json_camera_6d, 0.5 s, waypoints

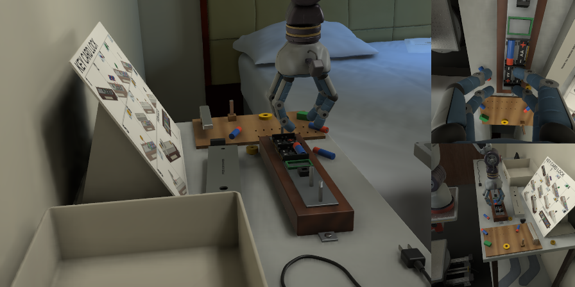R 159 -46 971, 5 90 43, -98 11 -13, 35, tips 18 -26 146, 18 25 147, -18 25 146, -18 -25 146. Camera 1205, -5 -93 -36
{"arm": {"position": [0.159, -0.046, 0.971], "rotation": [0.166, 0.421, -0.892, -0.985, 0.115, -0.129], "gripper": 0.035, "thumb": [0.018, -0.026, 0.146], "index": [0.018, 0.025, 0.147], "middle": [-0.018, 0.025, 0.146], "ring": [-0.018, -0.025, 0.146]}}

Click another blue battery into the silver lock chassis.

{"arm": {"position": [0.205, -0.077, 1.086], "rotation": [0.487, 0.306, -0.818, -0.872, 0.228, -0.434], "gripper": 0.038, "thumb": [0.018, -0.027, 0.146], "index": [0.018, 0.027, 0.146], "middle": [-0.018, 0.027, 0.146], "ring": [-0.018, -0.027, 0.146]}}
